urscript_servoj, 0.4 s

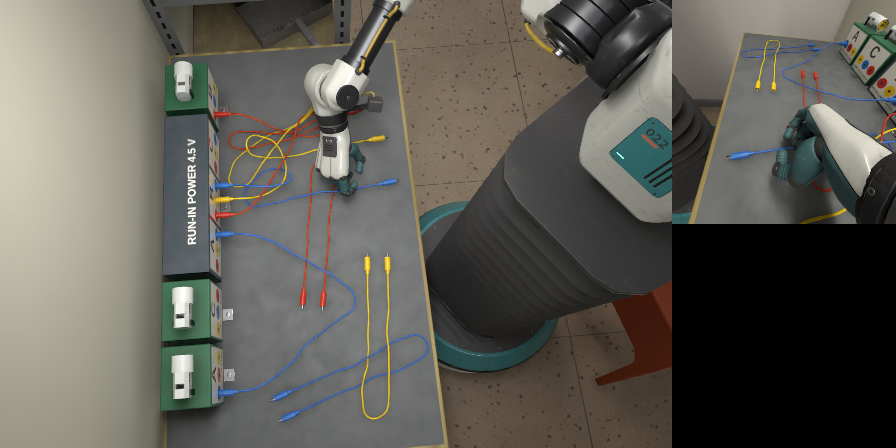R joints -33 65 106 103 -44 -34, 246 -345 39, -27 36 -89, 85 52 -5, 8, tips 17 30 106, 18 63 108, 7 43 74, -10 40 66, -22 39 59. Torso joints 418. Base. Camera 548 -57 1094, -18 -22 -96, -77 64 0
servoj([-0.5740, 1.1364, 1.8517, 1.7990, -0.7600, -0.5914])
rq_move(234)
set_thumb([0.017, 0.030, 0.106])
set_index([0.018, 0.063, 0.108])
set_middle([0.007, 0.043, 0.074])
set_ring([-0.010, 0.040, 0.066])
set_little([-0.022, 0.039, 0.059])
set_torso([0.418])
set_base([0.000, 0.000, 0.0000])

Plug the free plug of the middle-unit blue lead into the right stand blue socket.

servoj([-0.4441, 1.0099, 1.8088, 1.7471, -1.1028, -0.8171])
rq_move(233)
set_thumb([0.018, 0.030, 0.106])
set_index([0.018, 0.064, 0.108])
set_ring([-0.010, 0.040, 0.065])
set_little([-0.021, 0.040, 0.059])
